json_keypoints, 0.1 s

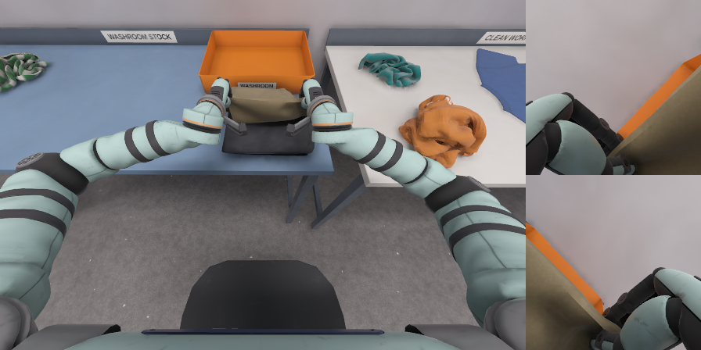R 625 -117 933, 64 4 -77, 76 5 64, 2, tips 13 26 104, 18 41 105, 3 39 106. L 626 100 934, 64 -4 -77, -77 5 -64, 1, tips 12 -26 105, 17 -39 104, 3 -41 106. Base. Head 0 49. Camera 179 0 1274, 48 0 -88, 0 -100 0
{"right": {"points": [548.4, -121.4, 1024.4, 617.2, -117.2, 925.6, 633.7, -116.1, 939.5], "thumb": [13.4, 26.0, 104.3], "index": [17.6, 41.0, 105.1], "middle": [3.1, 39.5, 106.1]}, "left": {"points": [549.2, 104.8, 1025.8, 618.0, 100.7, 927.0, 634.1, 99.7, 940.5], "thumb": [12.4, -26.5, 104.7], "index": [17.4, -38.9, 104.4], "middle": [3.1, -41.1, 105.6]}, "base": [0.0, 0.0, 0.000], "head": [0.000, 0.849]}

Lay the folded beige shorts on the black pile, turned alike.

{"right": {"points": [534.9, -122.2, 1012.2, 605.0, -117.2, 914.5, 620.2, -116.3, 927.4], "thumb": [18.4, 65.6, 82.2], "index": [14.5, 14.9, 88.7], "middle": [5.3, 24.6, 96.2]}, "left": {"points": [535.3, 106.2, 1012.3, 605.7, 101.5, 914.7, 620.9, 100.5, 927.7], "thumb": [18.6, -67.6, 81.5], "index": [14.5, -14.5, 88.6], "middle": [5.0, -27.9, 96.9]}, "base": [-0.1, -0.2, 0.000]}
